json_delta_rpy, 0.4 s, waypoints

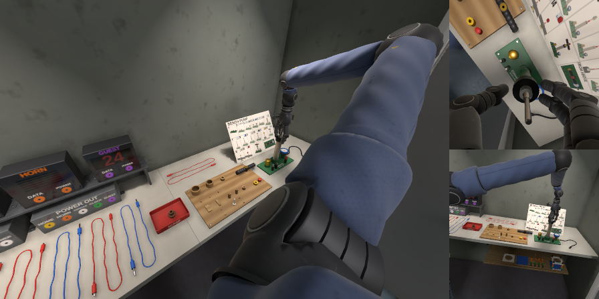R 281 -1029 200, 0 -1 -100, 56 -83 1, 60, tips 0 -42 176, 15 41 178, -15 40 178. Base. Head -57 33. Camera 99 -86 701, 45 -70 -55, -84 -54 0

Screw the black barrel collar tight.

{"arm": {"position": {"x": -0.6, "y": -1.4, "z": 0.6}, "rotation": {"roll": 0.3, "pitch": 0.1, "yaw": 42.1}, "grip": 0.40, "thumb": {"thumb_x": 0.0, "thumb_y": -0.8, "thumb_z": 0.0}, "index": {"index_x": 0.0, "index_y": -0.2, "index_z": 0.0}, "middle": {"middle_x": 0.0, "middle_y": 0.2, "middle_z": 0.0}}, "base": {"forward": 0.0, "left": 0.1, "turn_left": 0.0}}
